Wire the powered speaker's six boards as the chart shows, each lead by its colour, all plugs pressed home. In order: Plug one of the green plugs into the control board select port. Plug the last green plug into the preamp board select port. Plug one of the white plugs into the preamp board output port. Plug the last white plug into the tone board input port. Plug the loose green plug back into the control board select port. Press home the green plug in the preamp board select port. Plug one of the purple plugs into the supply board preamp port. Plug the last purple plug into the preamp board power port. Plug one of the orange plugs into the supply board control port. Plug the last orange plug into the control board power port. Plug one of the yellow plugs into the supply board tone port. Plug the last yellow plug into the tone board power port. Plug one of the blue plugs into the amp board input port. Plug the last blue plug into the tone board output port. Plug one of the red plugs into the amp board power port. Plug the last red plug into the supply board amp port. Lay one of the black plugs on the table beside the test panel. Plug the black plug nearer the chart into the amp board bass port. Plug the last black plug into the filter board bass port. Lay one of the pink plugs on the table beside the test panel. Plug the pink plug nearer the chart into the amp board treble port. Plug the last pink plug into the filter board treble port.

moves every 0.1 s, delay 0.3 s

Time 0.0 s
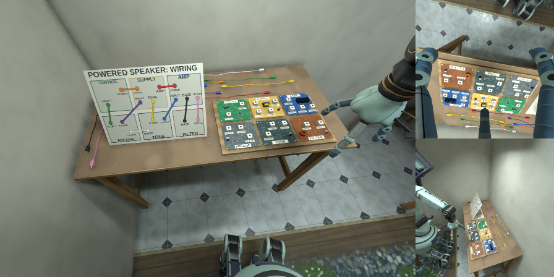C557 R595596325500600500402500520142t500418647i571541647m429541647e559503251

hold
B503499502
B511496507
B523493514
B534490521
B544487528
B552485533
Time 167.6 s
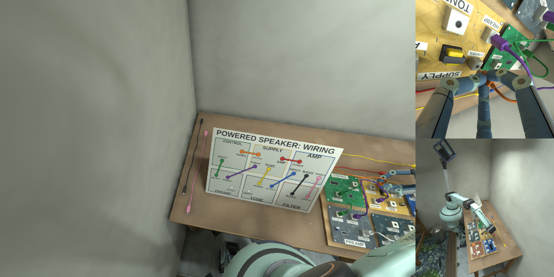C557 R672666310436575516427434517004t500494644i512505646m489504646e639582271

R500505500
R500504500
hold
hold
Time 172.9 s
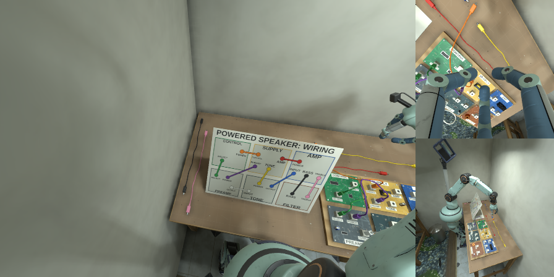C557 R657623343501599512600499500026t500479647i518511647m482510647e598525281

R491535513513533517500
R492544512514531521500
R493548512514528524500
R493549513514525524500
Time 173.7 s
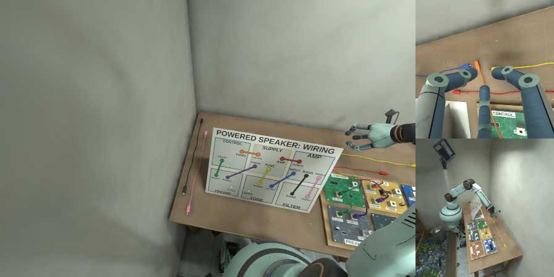C557 R649654355478583550547555431026t500479647i518510647m482510647e612542286

R500520499
R499513499
R499506500
R500502500
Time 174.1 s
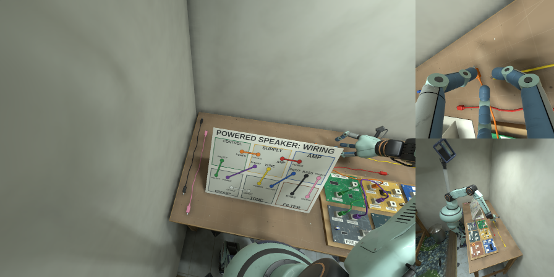C557 R648667356473577558533564430026t500479647i518510647m482510647e619553288

hold
hold
R497496499500502500500
R493491498500505500500
R488488496499510500500
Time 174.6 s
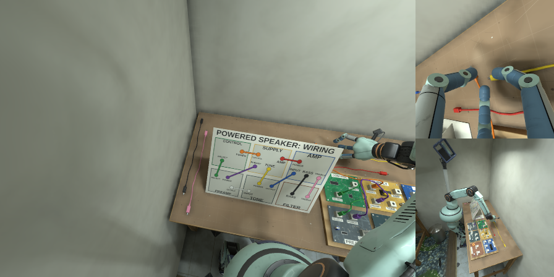C557 R648669356473577558533564431026t500479647i518510647m482510647e619554288

R483487493499515500500
R477490492499519500500
R474496492500521500500
R477505495500518500500
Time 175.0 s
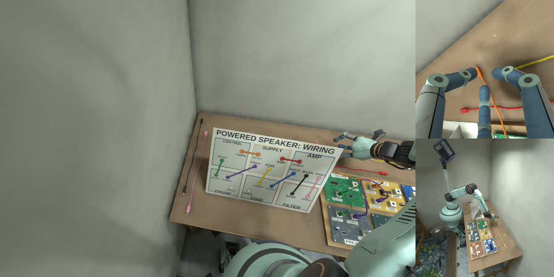C557 R644664355481577561523564426026t500479647i518510647m482510647e614545287

R483514498500514500500
R490518501501510500500
R495518502501505500500
R498515503500502500500
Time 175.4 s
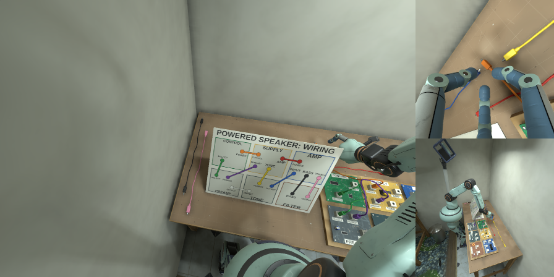C557 R635666352499577564502564423026t500479647i518510647m482510647e607539289

R499510504
hold
hold
R500500500
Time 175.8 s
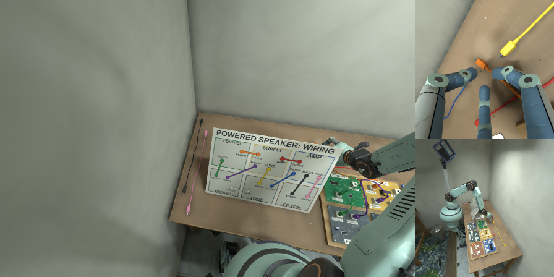C557 R633672354502577564498564423026t500479647i518510647m482510647e607543293

hold
R500501502
R500504513500498500500
R501508524500495500500
R501512522500496500500
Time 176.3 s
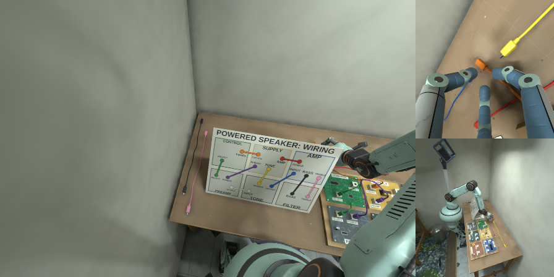C557 R633673354502577564498564423026t500479647i518510647m482510647e607544293

R500512514500498500500
R500510507
R500508502
R500505500
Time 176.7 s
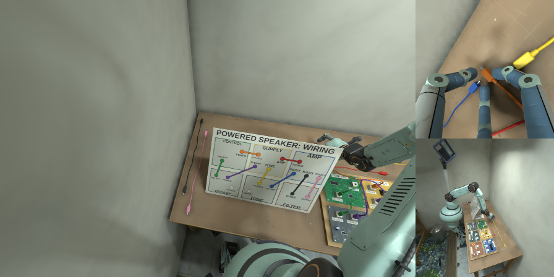C557 R633677362498577564502564423026t500479647i518510647m482510647e608550297

hold
Ri501503500
Ri502503501m499502501
Ri502504501
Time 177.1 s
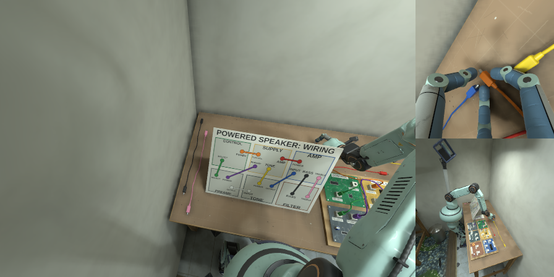C557 R633679363498577564502564423024t500479647i517508646m482509646e608552298

Rm499503501
Rt500501500i501503501m500502501
Rt500505500i497499501m504499501
R501502500
Rt500505500i496499500m505499500
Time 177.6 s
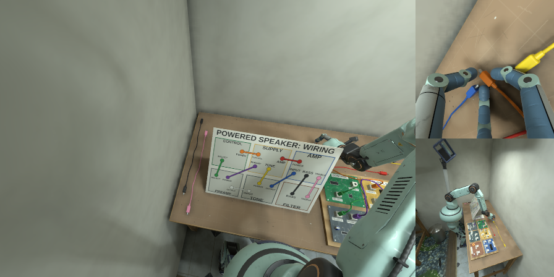C557 R633679363498577564502564423024t500479646i517509646m482509646e608552298

R501502500t500505500i495498500m505498500
R500502500t500505500m505498500
R500502500t500505500i500501500m500501500
Rt500505500
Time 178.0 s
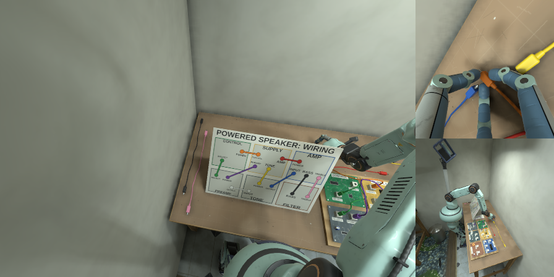C557 R633679363498577564502564423014t500485647i514507646m487506647e608552298

R500502500t500501500i498501500m502501500
Rt500502498i493498498m507498497
Rt500505496i489495495m512495495
Ri490496495m511496495
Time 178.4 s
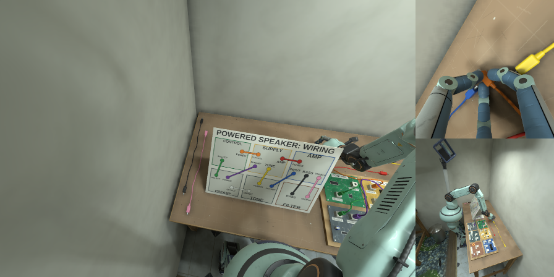C557 R634679363498577564502564423010t500489647i513506646m487506647e608552298

Rt500505498
Ri490498496
Rt500504499
hold
R500499499t500508496i485494492m516494492
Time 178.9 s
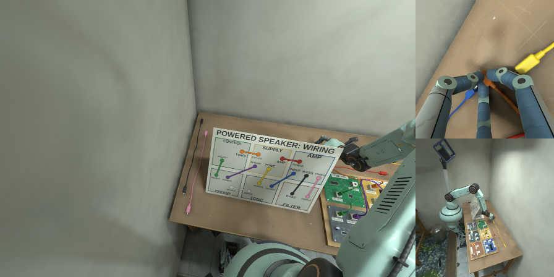C557 R634680363498577564502564423008t500491645i512505646m488505646e609552298

R500496498500500501500t500511494i480492488m521491488
R503488496500499503500i479492488
R506478492501499505500i479492487m521491487
R509468488501498509500t500507496m521492487
R511462484501497512500i478493487
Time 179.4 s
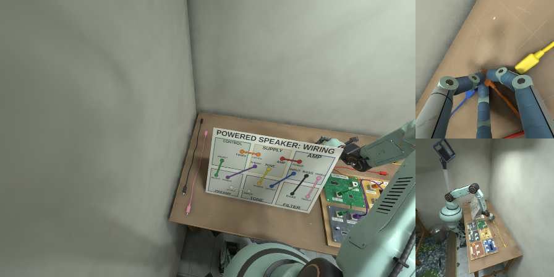C557 R633678362497577564501564423004t500494644i512504646m489504646e609551297

R515457480499497514500m522492487
R517454476496497515500t500506497
R516456474490498514500m522493486
R516460472484498512500i478494487
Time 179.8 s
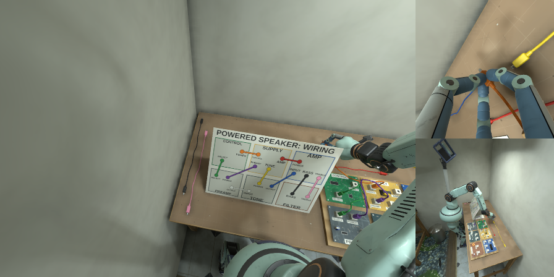C557 R637663357485574565495565424004t500495644i512504646m489504646e611541287

R515466470476498510500
R514471468468499508500t500505497m522494487
R513477469464499506500
R512481470461499503500i478495487m522495487
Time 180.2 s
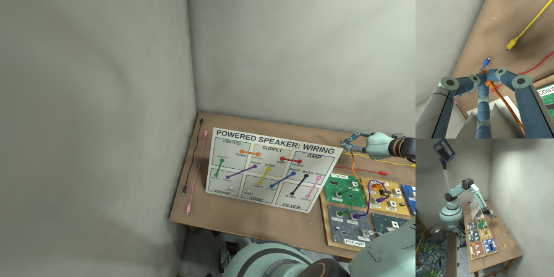C557 R644645345468580551486549414004t500495644i512504646m489504646e611534279

R511485472460499498500
R510486475460498494500
R507491479462497491500t500504498m523495487
R504498483465496489500
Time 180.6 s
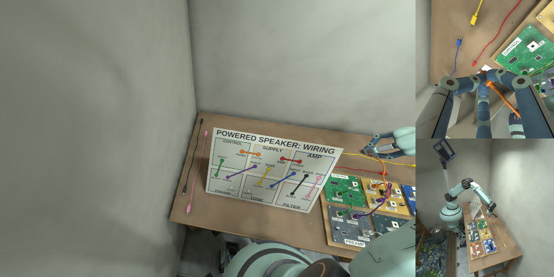C557 R649636330462593503484497401004t500495643i512505646m489504646e611538283

R503508488471496489500i477495487
R503519491478497491500t500503499
R502530493485498494500
R501537496492498497500m524496486
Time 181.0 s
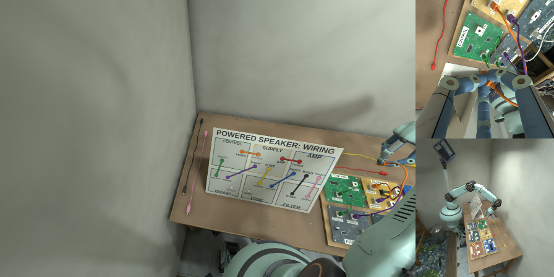C557 R653633319476586454484450415004t500495643i512505646m489504646e610547294

R500540498
R499541499499499499500
R499536499t500502499i477495486
R500529500
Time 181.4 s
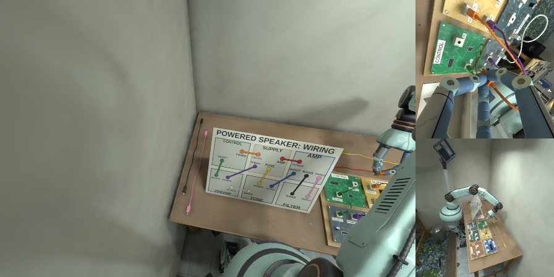C557 R654646316484577438481436425004t500495644i512505646m489504646e611559300

R500520501
R500513501t500501499
R500507500i476496486
hold
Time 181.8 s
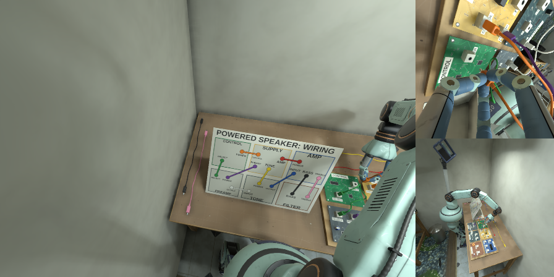C557 R654661316484576437481436426004t500495644i512505646m489504646e613567302

R500500500t500501500m525497486
Rm525497485
hold
R500502500501499501500
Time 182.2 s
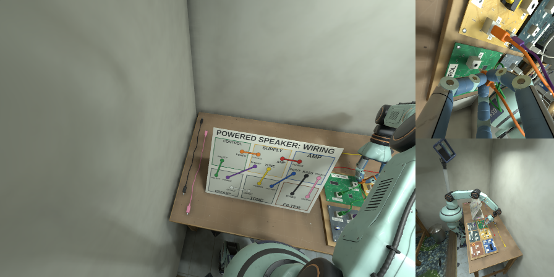C557 R654663316485577438481436426004t500494644i512505646m489504646e613568302

R499504500503498502500
R499506500503498502500t500501500
R499506500t500500501
R500506500
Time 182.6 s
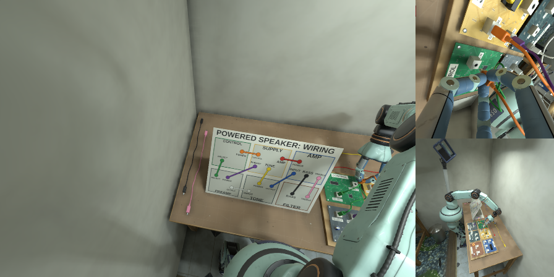C557 R653664316484577438483437425004t500494644i512505646m489504646e613568302

R500505500t500500499
R500505500t500500499
R500505500
hold
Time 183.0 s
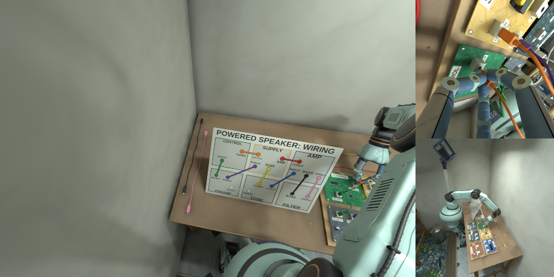C557 R653666316484578440484438423004t500494645i512505646m489504646e613569302

hold
hold
R500503499t500505498i468490476m533491476
Rt500506497i466489474m534490474
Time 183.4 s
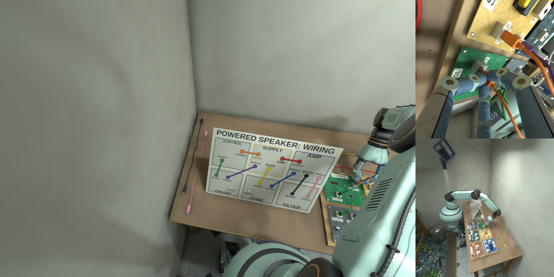C557 R653667317484578440484438423004t500494644i511505646m489504646e614570302

R500505500i469491478m532492477
R500507500i469491478
R499507499t500504498m533492477
R499508499
R499507499t500503499i468491477
R499507499
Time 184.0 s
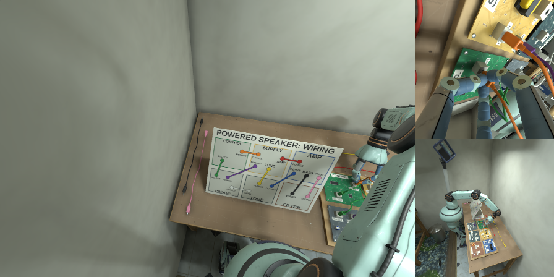C557 R654669317484578440484438423003t500496643i511505645m489504646e614571302

hold
Rt500502499
Rt500513491i473485481m527485480
hold
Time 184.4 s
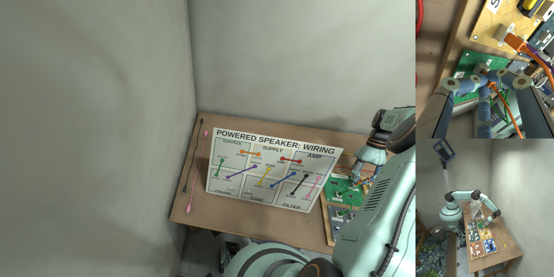C557 R654669317484578440484438423003t500497643i511506645m489505646e614571303

R499506499t500509494i479489487m521489486
R499502499t500502499i492496496m508498496
R499499499t500497501i500501500m500502500
R499498500t500495501i502502500m498504500
R500497501t500494501i503503500m496504500
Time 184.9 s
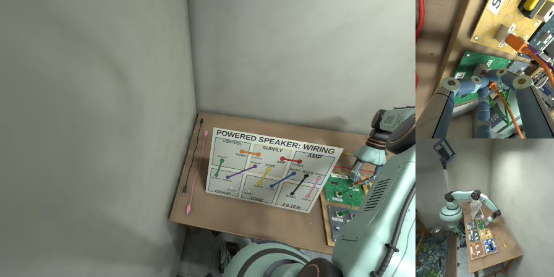C557 R653670317484578440484438423001t500498642i512505646m489503646e614571303

R501491505t500485503i507506500m493507500
R502484510i508507500
R503475514501499499500i503503501m497503501
R504466516502499499500t500496502i499500501
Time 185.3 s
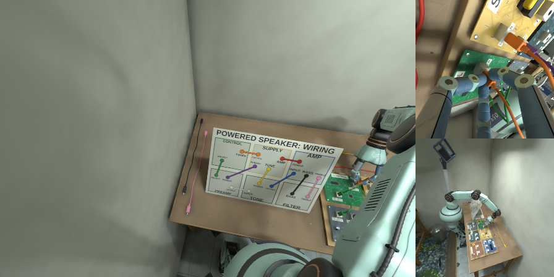C557 R653668317484578440485438423011t500492643i515507646m486506646e613571302

R505457517504500499500t500498501
R504451516506500499500
R501447516509499499500t500499500
R498447517511498499500
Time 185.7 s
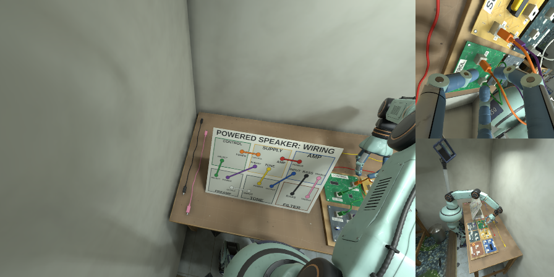C557 R655656323486580442485440422027t500480646i519511647m481510647e611565302

R494451522515494500500
R489458528518490501500
R484467535521486500500
R481474540523483499500
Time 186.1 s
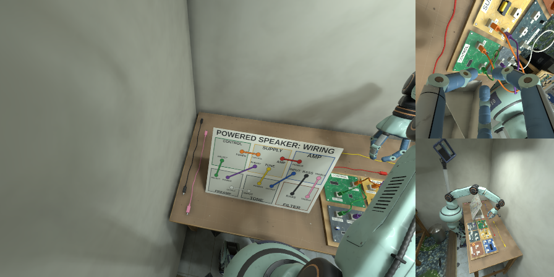C557 R655633332489588454486453413026t500479647i518511647m482510647e606549298

R483479538522483499500
R486484533519485498500
R490490523513489498500
R493494515508493499500
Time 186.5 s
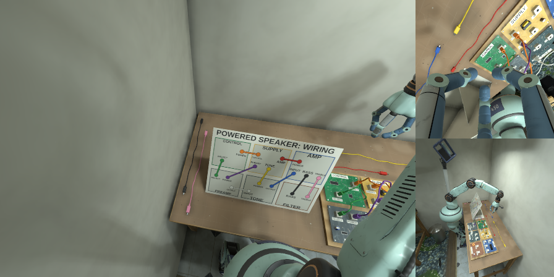C557 R648620348496598483507483402026t500479647i518511647m482510647e597534293

R497497508505497500500
R499500502502499500500
hold
hold
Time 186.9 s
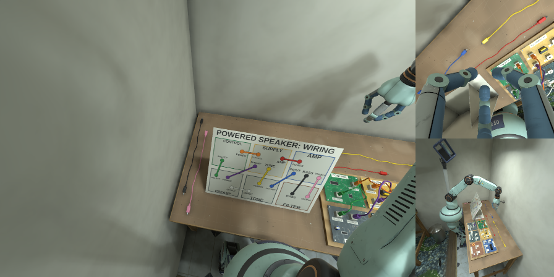C557 R644615358500600499521499402026t500479647i518511647m482510647e593530291

hold
B500496500
B499490500
B499482500
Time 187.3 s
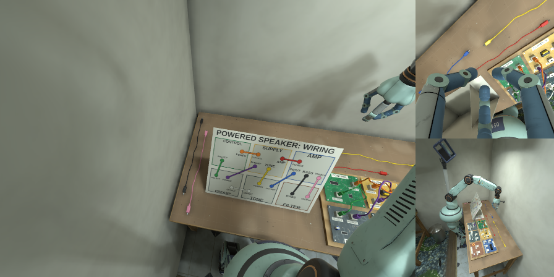C557 R644615358500600500522500402026t500479647i518511647m482510647e593530291

B499476500
B499471500
B499469501
B499467501
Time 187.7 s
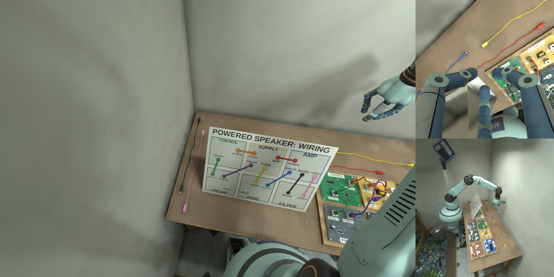C557 R644615358500600500522500402026t500479647i518511647m482510647e594530291

B498468500
B498471500
B499476500
B500481500
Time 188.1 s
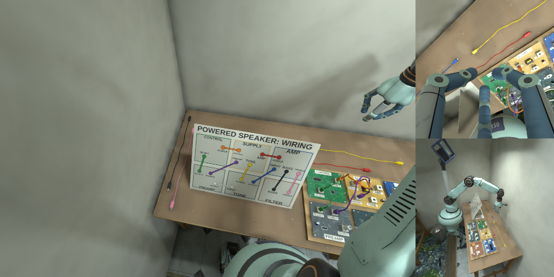C557 R644616358500600500522500402026t500479647i518511647m482510647e593530291

B500488500
B500494500
hold
hold
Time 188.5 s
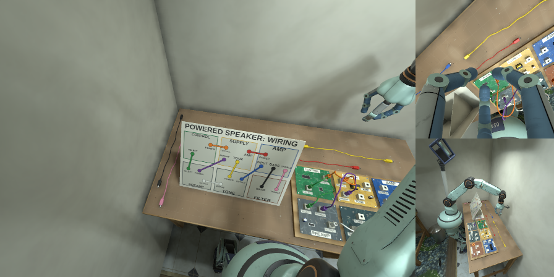C557 R644616358500600500522500402026t500479647i518511647m482510647e593530291

hold
hold
hold
R499505501501496502500
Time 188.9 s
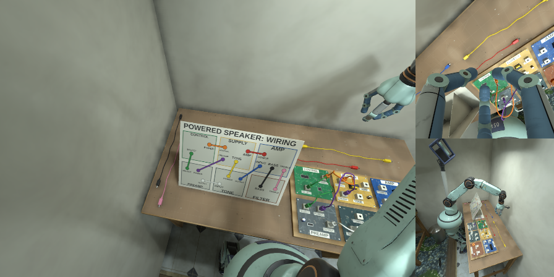C557 R644615358500600500522500402026t500479647i518511647m482510647e594530291

R496511502501492505500
R494519501503485509500
R492525501505479512500
R489532502508473515500
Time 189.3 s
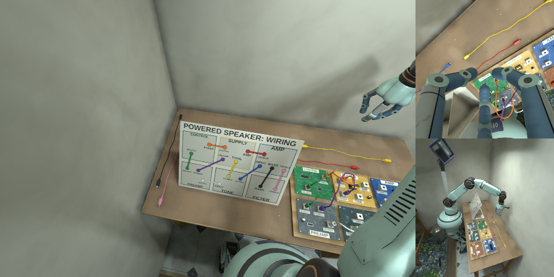C557 R643618358496600501528502404026t500479647i518511647m482510647e595531292

R487537503511469518500
R485540504514468519500
R485541504516470518500
R485545502518472516500
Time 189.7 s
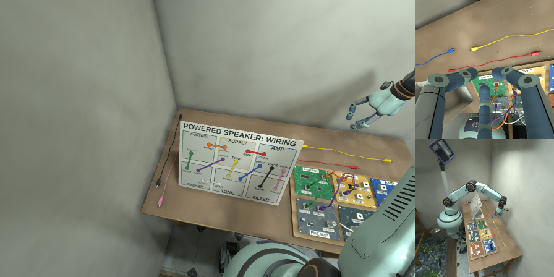C557 R638631359473596506560521423026t500479647i518511647m482510647e602540294

R486547501519475515500
R488548502516480512500
R491549503513485509500
R495543502509491505500
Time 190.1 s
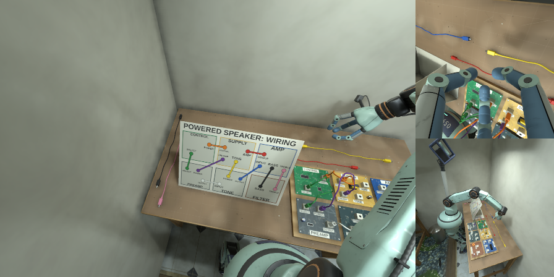C557 R630650361447584512576553463026t500479647i518511647m482510647e611556298

R498534500505496503500
R499523499
R500514499
R500506500
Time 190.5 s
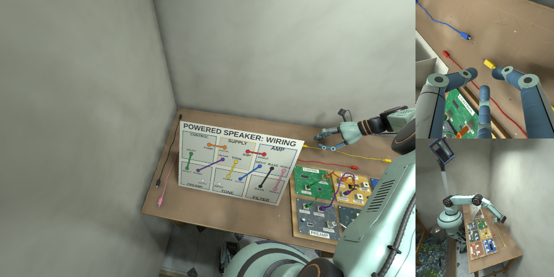C557 R627668362437577514575564483026t500479647i518511647m482510647e615573301

hold
R500500500
hold
R499501501500499500500
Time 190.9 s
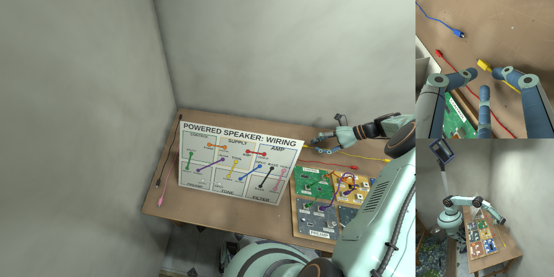C557 R627672361437576514574565483026t500479647i518511647m482510647e616576302

R490505504500497500500
R481510506500494499500
R482513505500495499500
R487513504500497500500
R494511502
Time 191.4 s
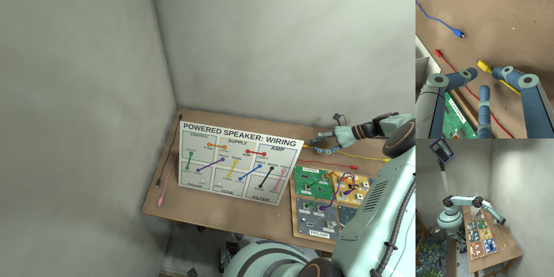C557 R625674363437576512575564486026t500479647i518511647m482510647e614577304

R497508501
R498504500
Ri501501500
Rm499502500
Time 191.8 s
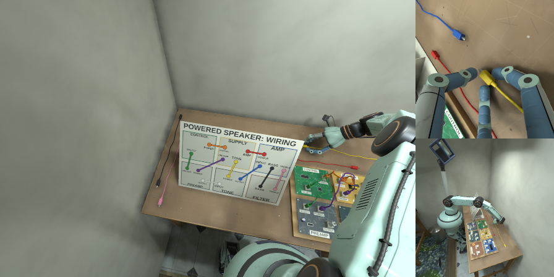C557 R620679364436577509576564489026t500479647i518510647m482510647e613580305

hold
Rt500505500i497499501m504499501
Rm503499501
R499502500t500505500i496499501m504499501
R499503500t500505500i495499500m505498500
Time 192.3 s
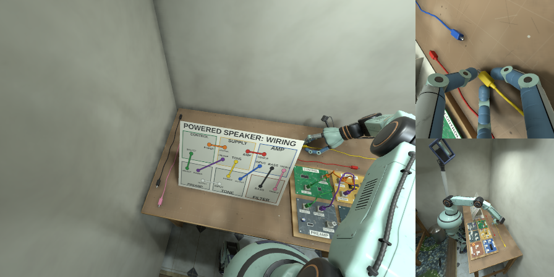C557 R620679364437577509576564489023t500480647i517509646m483509646e613580306

R500503500t500505500i495499500m505499500
Rt500505500i499501500m500501500
Rt500505500i500502500
R499502500t500501499i497501499m503501499
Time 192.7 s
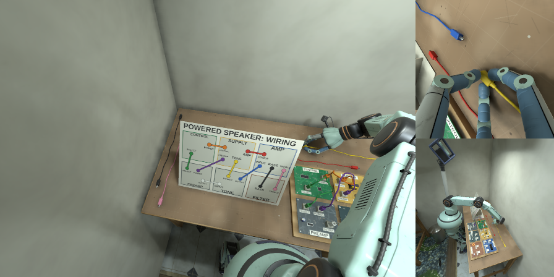C557 R620680364437577509576564489012t500487647i513505647m487505647e613580306

Rt500503498i493498498m508498498
Rt500504497i491497496m510497496
Rt500505497i491497496m510497496
Ri490497496
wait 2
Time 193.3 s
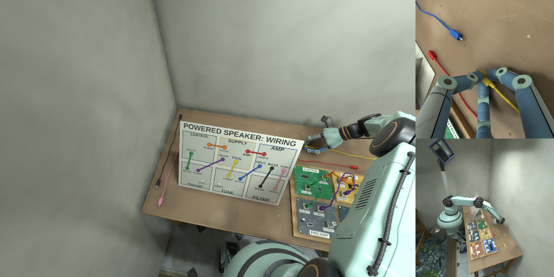C557 R620680364436577509576564489008t500490645i512505646m488505646e613580306

R499498500t500507497i486495493m514495493
R498493501501499499500t500508497i485495492m515494492
R495486504505496497500i484494491m517494491
R492480507510493495500t500505497i482493490m518493490
R488475512515489492500t500506497i481493489m519493489
R484470518519486489500t500506496i480493488m520493488
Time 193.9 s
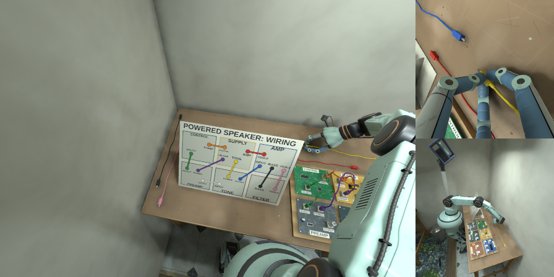C557 R618677365438578510577563493005t500493644i512504646m488504646e611576306

R479466522523481486500t500507496i479492487m521493487
R476465525525477483500
R475465526526476480500m522493487
R476465527525475479500t500506497i478493487
